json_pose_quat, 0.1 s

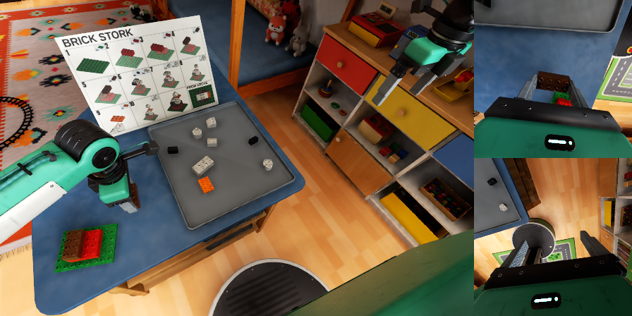R 422 -331 306, 0 0 -100, 0 -100 0, 110. L 492 309 89, 2 -1 -100, -100 1 -2, 63. Base. Camera 199 184 607, 49 -27 -83, -37 -92 8
{"right": {"position": [0.422, -0.331, 0.306], "rotation": [0.000, 1.000, 0.000, -0.001], "gripper": 0.110}, "left": {"position": [0.492, 0.309, 0.089], "rotation": [0.004, -0.703, 0.711, -0.007], "gripper": 0.063}, "base": [0.000, 0.000, 0.000]}

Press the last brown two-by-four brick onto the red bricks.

{"left": {"position": [0.466, 0.357, 0.090], "rotation": [0.002, -0.675, 0.738, -0.002], "gripper": 0.052}}
